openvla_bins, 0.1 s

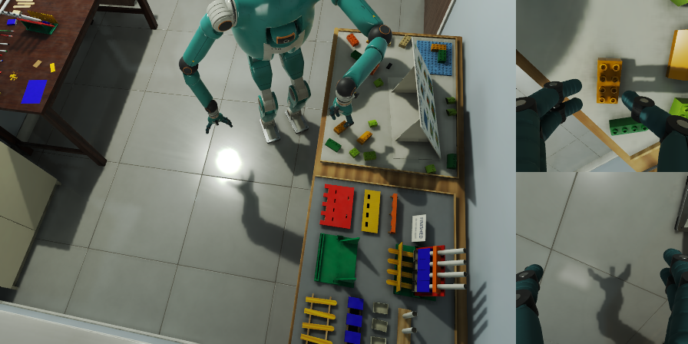R -233 -263 2303, 10 41 91, 94 -33 5, 126, tips 0 -75 146, 12 74 147, -12 74 147. L 358 -224 1661, 11 41 91, 60 70 -39, 43, tips 0 31 145, 12 -30 146, -12 -29 146. Base. Camera 2304, -10 -40 -91

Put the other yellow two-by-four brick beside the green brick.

128 128 128 128 128 128 255 128 128 128 128 128 128 128 128 128 130 132 131 128 128 128 87 128 128 128 128 128 128 128 128 128 128 128 128
